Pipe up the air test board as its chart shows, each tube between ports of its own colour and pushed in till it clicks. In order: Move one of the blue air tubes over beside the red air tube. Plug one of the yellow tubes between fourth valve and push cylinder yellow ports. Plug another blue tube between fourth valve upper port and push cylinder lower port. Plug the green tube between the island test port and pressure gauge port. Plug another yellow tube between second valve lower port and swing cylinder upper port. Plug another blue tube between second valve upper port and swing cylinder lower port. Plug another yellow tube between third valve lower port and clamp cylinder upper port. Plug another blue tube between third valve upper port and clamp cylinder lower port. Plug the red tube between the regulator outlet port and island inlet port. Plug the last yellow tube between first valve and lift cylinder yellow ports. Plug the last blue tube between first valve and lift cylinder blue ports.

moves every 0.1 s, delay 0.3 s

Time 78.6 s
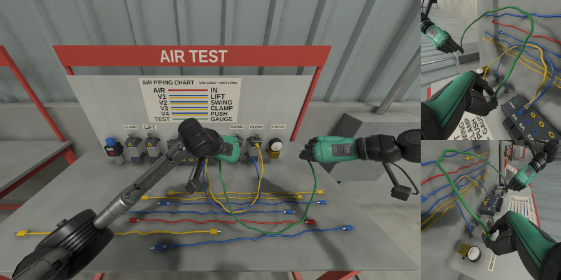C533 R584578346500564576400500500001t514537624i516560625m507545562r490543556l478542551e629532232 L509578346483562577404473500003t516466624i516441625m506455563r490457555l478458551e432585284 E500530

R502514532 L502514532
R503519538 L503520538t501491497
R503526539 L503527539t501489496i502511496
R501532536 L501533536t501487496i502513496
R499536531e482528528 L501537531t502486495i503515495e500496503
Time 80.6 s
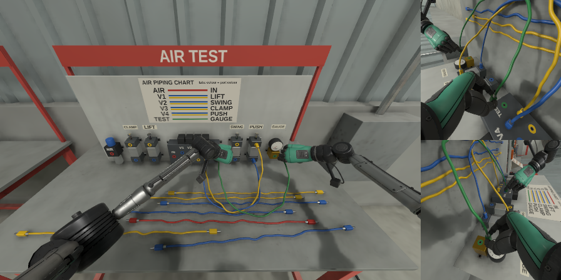C533 R586607378500564577400500500001t515537624i516560625m507545562r490543556l478542551e614570260 L510607378482562577404472500002t515465624i516441626m506455563r490457555l478458551e437583286 E500530

R499516506498499500500 L492515506490498500500
R498518508497499500500 L491517508488497500500
R499515508 L492515508490497500500
R500510508498500500500 L494510507493498500500
R500507507 L496507505495499500500
R499503506 L498503504
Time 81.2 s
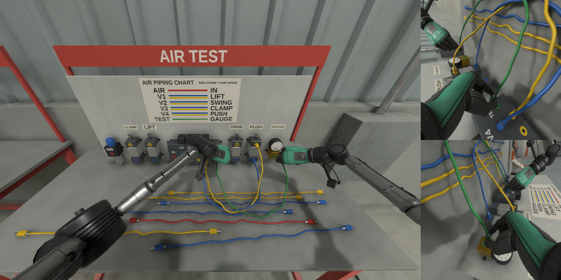C533 R585612380499566575400500499001t515537624i516560625m507545562r490543556l478542551e611572263 L507613379480570569404472501002t515465624i516441626m506455563r490457555l478458551e439581288 E500530

R500501504 L499501504499500500500
R500500504 L500499505
R500499506 L500499507
R500499508 L500499508
R500499509 L499499508
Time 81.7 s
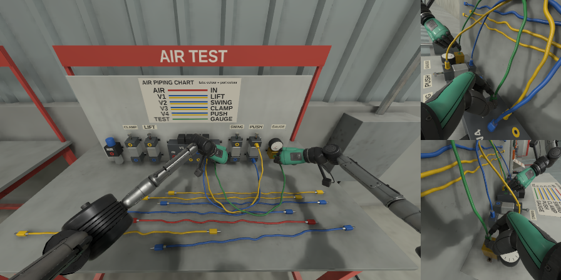C533 R585616383499568574400499499001t515537624i516560625m507545562r490543556l478542551e607573268 L505616382479575563404472501002t515465624i516441626m506455563r490457555l478458551e442579290 E500530

L499499506
R501499504 Lt500491497i502511496
L499501503t499489497i502513496
Lt499487496i502514495
Rt501521492i504478491 L499501503t500482493i503519492r500500501
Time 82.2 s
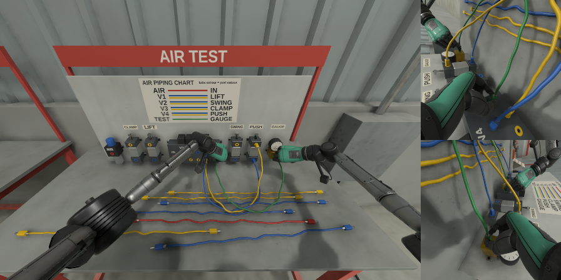C533 R585615386499568574400499499001t516537624i516560625m507545562r490543556l478542551e604573272 L506616386479575562404472501002t516465624i516441626m506455563r490457555l478458551e444577292 E500530

R500501505t502528487i505472486 L498501506502500500500t501473488i505528486m500500501
R500501508i506471486 L498500509504501500500t502471487i506529485
R501501510t503529487i506470485 L497501509506501500500i506530485
R502501511i505470485 L496501510507502500500t501471487r500500499
R502501513 L495502511507502500500m500500499
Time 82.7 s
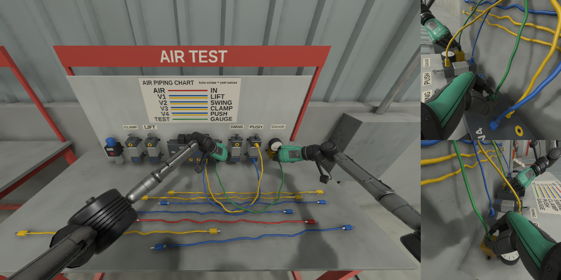C533 R585616387499568573400499499000t516537624i516560625m507545562r490543556l478542551e603573273 L505616386479575563404473501001t516464624i516442625m506455563r490457556l478458551e445577292 E500530

R503502514t502529486 L495502513506501500500
R503503513 L496502514
R502502512t502530485i505471486 L497502513
R502502513 L497501513
R502501513 L497500513
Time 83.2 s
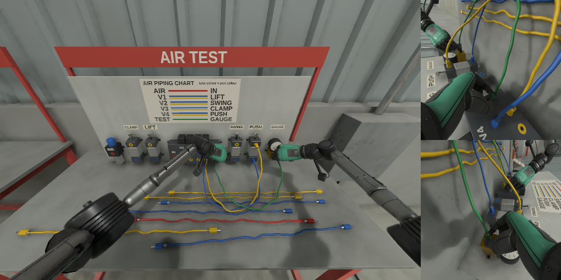C533 R585616390498568573400499498000t517538624i516560625m507545562r490543556l478542551e600572277 L505616389482568571404473502000t517464624i516441625m506455562r490457556l478458551e443579292 E500530

L497500513t501471487
hold
hold
hold
R500501505t500515494i502484494
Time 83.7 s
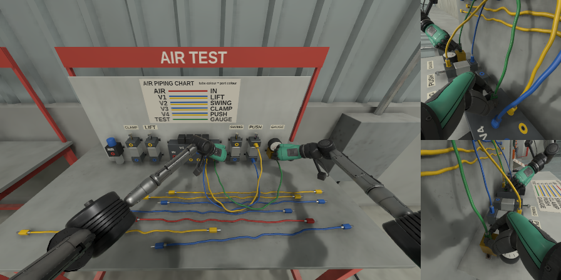C533 R585616391498568573400499498000t519539623i517561625m507545562r490543556l478542551e599572279 L505616390482568571404473502000t518464624i516441625m506455562r490457556l478458551e443578292 E500530

R499500499t500499500i500499500
R499500499i500501500
R499500500t500499500i500502500
R498501498502501500500i500502500
R497503495504501500500t500499500i500502500e511504485
R498504496503501500500t500499499i500501500e509502487
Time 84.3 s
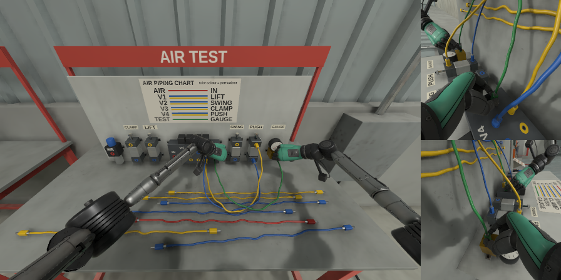C533 R585615389499568574400500499003t519536624i517563625m507545562r490543556l478542551e602572275 L505616389482568571404473502000t520464624i516442625m506455562r490457556l478458551e443578291 E500530

R499503499i500499500
hold
Rt497497501i499499500m499498512r500497510l501498509 L496501510
Rt497496501i499496500
Rt497497501i499496500
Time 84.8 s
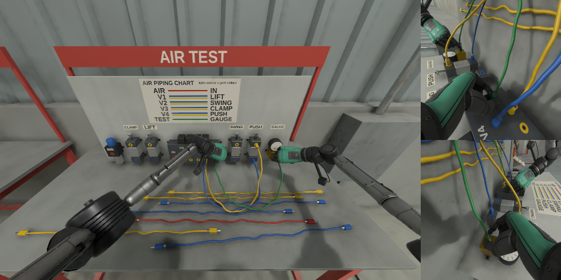C533 R585615387500564577400500501006t519534623i517565625m507545562r490543556l478542551e605574271 L505616390482568571404472502000t520464624i516442625m506455562r490457556l478458551e443578292 E500530

Ri500495500l500500502
Ri500495500
Rt500504499i501496499
Rt501510497i502491496m500500498r500500498l500500498
Rt502516495i503485494m500500497r500500497l501500497
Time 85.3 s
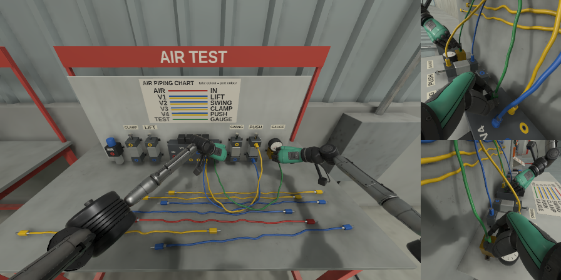C533 R584615387500564576400500500007t515530624i516560626m506543574r490540566l479539560e605574271 L505616390482568571404473502000t520464624i516441625m506455562r490457556l478458551e443578292 E500530

Rt502518494i503482492m500500497
Rm500500497r500500497l501501497
Rm500500497r500500497
Ri503482493m500500497l500500498
Rm500500497r500501497l500500498
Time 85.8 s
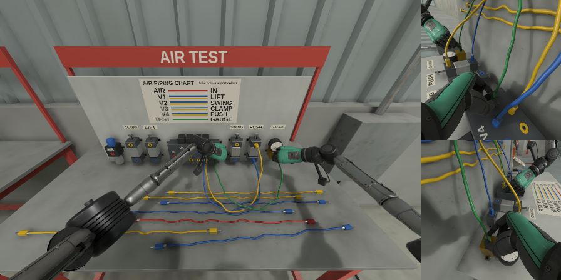C533 R584615387500564577400500500001t516535623i516558625m506543571r490540563l479539557e605574271 L505616390482568571404473502000t520464624i516441625m506455562r490457556l478458551e444578291 E500530

Rm500500497l500500498
hold
Rm500500497r500501498l500501498
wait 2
R500501503t503524490i504474487m500501498r500501499l500501499
R500500504t503527488i505471485
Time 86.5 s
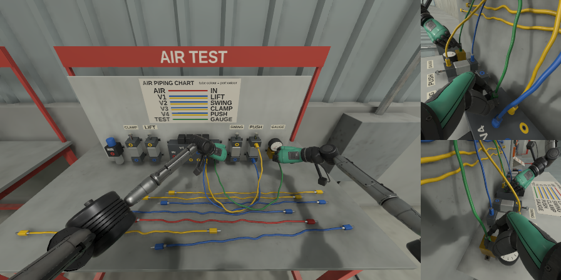C533 R585615387500564577400500500001t516535623i517558625m506544565r490541558l478541552e605574271 L505616390482568571404473502000t520464624i516441625m506455562r490457556l478458551e444578291 E500530

R500500506t503528488i505470485r500501499
R501500508
R502501510
R503501511
R502502512
R502502513
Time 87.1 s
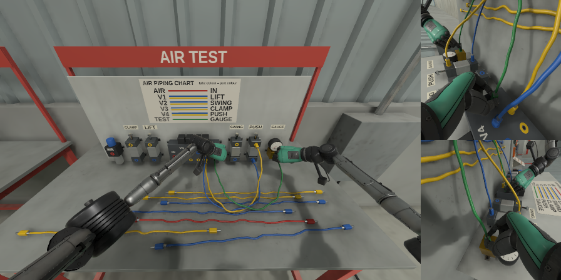C533 R584615388500565576400500500001t516535623i516558625m506545563r490543556l478542551e604573272 L505616390482568571404473502000t520463624i516441625m506455562r490457556l478458551e444578292 E500530

R502501513
R502501513
hold
hold
R501501511
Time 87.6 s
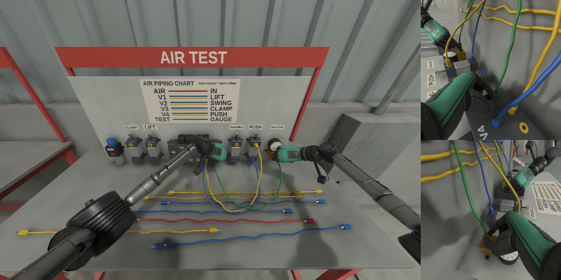C533 R585615389499565576400500499000t518536623i517558625m506545563r490543556l478542551e603573274 L505616391482568571404473502000t520463624i516441625m506455562r490457556l478458551e444578292 E500530

R501501510
R501501511
hold
R501501512
R501501513
R501502513
R501502513
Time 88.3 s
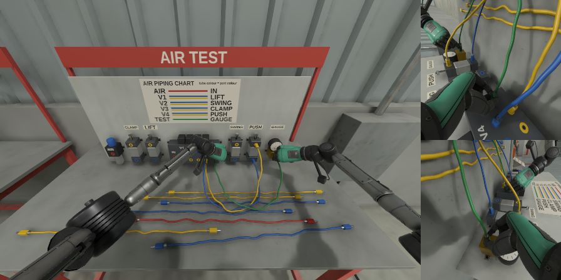C533 R585615389500565576400500500000t518536623i517558625m506545563r490543556l478542551e603573274 L505616390482568571404473502000t520463624i516441625m506455562r490457556l478458551e444578292 E500530

R501501513
hold
hold
R500500505t499514495i502484494
R500500499t499500500i500499500
R499500499t500499500i500501500
